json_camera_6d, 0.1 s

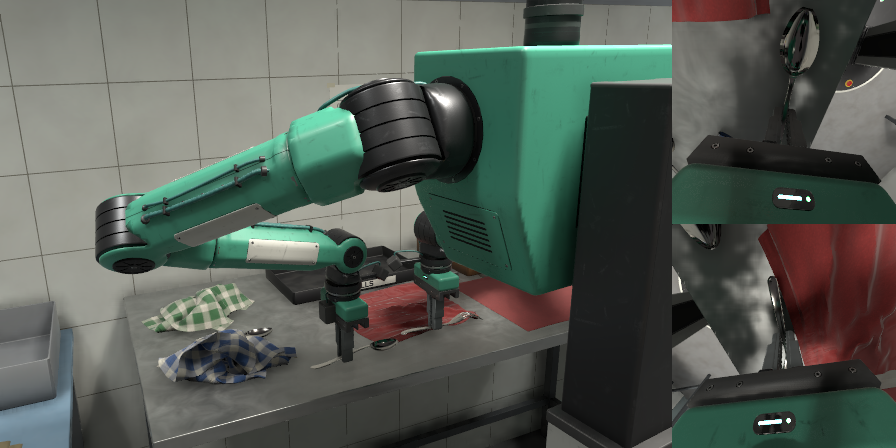R 213 210 1216, 3 96 27, -34 -24 91, 7. L 17 248 1089, 3 96 28, 44 24 -87, 8. Base. Camera 567, -3 -96 -27
{"right": {"position": [0.213, 0.210, 1.216], "rotation": [-0.938, 0.123, -0.324, -0.345, -0.239, 0.908], "gripper": 0.007}, "left": {"position": [0.017, 0.248, 1.089], "rotation": [0.898, -0.149, 0.413, 0.438, 0.243, -0.865], "gripper": 0.008}, "base": [0.000, 0.000, 0.000]}

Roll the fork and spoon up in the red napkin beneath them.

{"right": {"position": [0.199, 0.200, 1.228], "rotation": [-0.926, 0.130, -0.354, -0.375, -0.235, 0.897], "gripper": 0.005}, "left": {"position": [0.006, 0.232, 1.091], "rotation": [0.896, -0.151, 0.417, 0.442, 0.241, -0.864], "gripper": 0.007}, "base": [0.000, 0.000, 0.000]}
